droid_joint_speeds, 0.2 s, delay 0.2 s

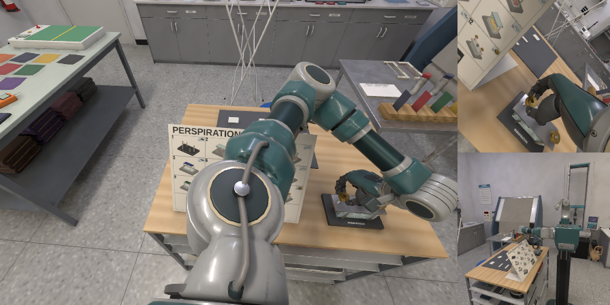R joints 99 113 101 109 119 105 31, -281 -379 101, 0 0 -100, 28 -96 0, 21, tips 15 30 124, 24 66 125, 6 65 125, -10 43 56, -22 42 51. Torso joints 722. Base. Head -86 50. Camera 53 -82 639, 5 -64 -77, -100 -7 0

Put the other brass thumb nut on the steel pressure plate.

[0.03, 0.01, 0.02, -0.01, 0.02, -0.03, -0.02, 0.94, 0.000, 0.000, 0.000, 0.000, 0.000, 0.000, 0.000, 0.000, 0.000, 0.000, 0.000, 0.000, 0.000, 0.000, 0.000, 0.000, 0.000, 0.000, 0.00, 0.00, 0.00]
